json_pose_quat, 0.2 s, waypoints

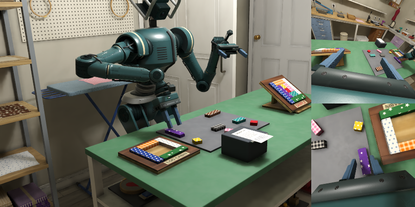R 433 -390 55, 45 -8 -89, -17 -99 0, 40. L 429 178 260, 78 -56 -28, -58 -82 5, 110. Base. Camera 1146 -1352 481, -62 74 -27, 78 63 -5
{"right": {"position": [0.433, -0.390, 0.055], "rotation": [0.022, 0.969, -0.083, 0.233], "gripper": 0.040}, "left": {"position": [0.429, 0.178, 0.260], "rotation": [0.199, 0.767, -0.229, 0.566], "gripper": 0.110}, "base": [0.000, 0.000, 0.000]}

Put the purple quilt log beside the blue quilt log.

{"right": {"position": [0.433, -0.390, 0.045]}}
